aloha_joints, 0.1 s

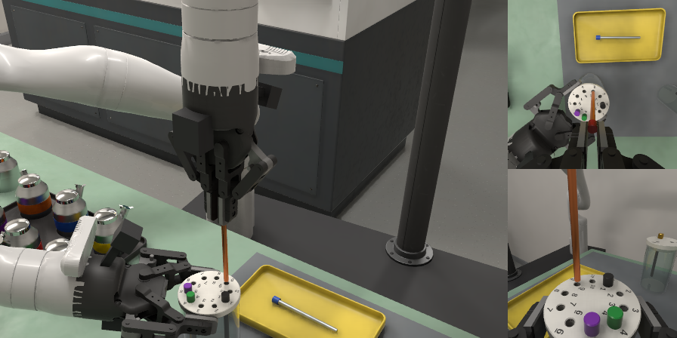R joints 141 -68 129 94 -21 78 126, 417 -142 947, -49 85 -17, 87 50 0, 74. L joints 73 39 47 51 -28 97 -32, 396 -127 1084, 3 -1 -100, 11 99 -1, 9. Camera 828 158 1431, -75 -42 -51, -49 87 0
[1.276, 0.686, 0.822, 0.888, -0.482, 1.692, -0.556, 0.10, 2.453, -1.194, 2.243, 1.635, -0.373, 1.353, 2.200, 0.86]

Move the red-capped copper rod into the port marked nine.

[1.279, 0.688, 0.821, 0.897, -0.482, 1.685, -0.556, 0.00, 2.454, -1.196, 2.246, 1.635, -0.370, 1.351, 2.201, 0.65]
